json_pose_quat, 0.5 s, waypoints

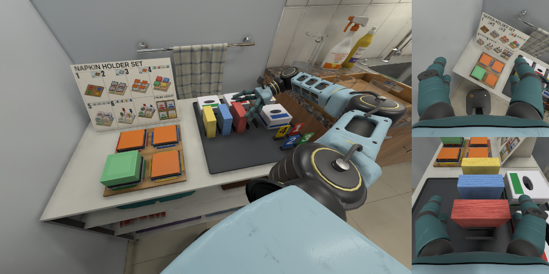R 389 -516 118, 42 74 -53, 87 -49 0, 112, tips 18 -72 128, 19 72 128, -19 72 128, -19 -72 128. L 445 30 610, 64 -7 -77, -4 -100 6, 112, tips 19 66 131, 19 -66 131, -19 -66 131, -19 66 131. Base. Head -41 49. Camera 111 -54 503, 49 -43 -75, -66 -75 0
{"right": {"position": [0.389, -0.516, 0.118], "rotation": [0.244, -0.755, -0.442, -0.418], "gripper": 0.112, "thumb": [0.018, -0.072, 0.128], "index": [0.019, 0.072, 0.128], "middle": [-0.019, 0.072, 0.128], "ring": [-0.019, -0.072, 0.128]}, "left": {"position": [0.445, 0.030, 0.610], "rotation": [0.033, 0.940, -0.007, 0.338], "gripper": 0.112, "thumb": [0.019, 0.066, 0.131], "index": [0.019, -0.066, 0.131], "middle": [-0.019, -0.066, 0.131], "ring": [-0.019, 0.066, 0.131]}, "base": [0.000, 0.000, 0.000], "head": [-0.721, 0.850]}

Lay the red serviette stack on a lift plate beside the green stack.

{"right": {"position": [0.388, -0.517, 0.091], "rotation": [0.242, -0.756, -0.443, -0.417]}, "left": {"rotation": [0.034, 0.940, -0.007, 0.338]}}
